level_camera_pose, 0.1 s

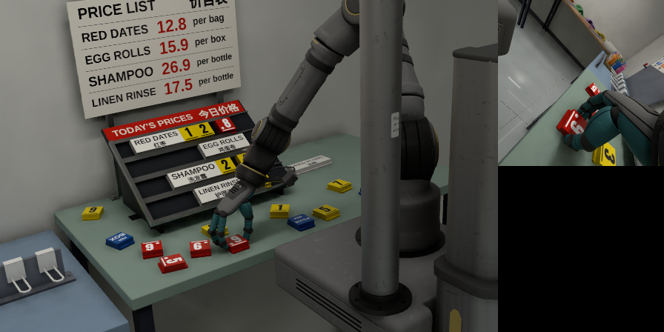R -66 557 1112, 0 100 0, -86 0 -51, 36, tips 13 15 104, 18 63 105, 4 64 105. Base. Camera 574, -2 34 94, 100 7 0
R484639528500600500414500449036t500500500i500500500m500500500 B500500500

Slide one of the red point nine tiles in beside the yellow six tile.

R485633532498600502414499449021t501515497i500489498m500493499
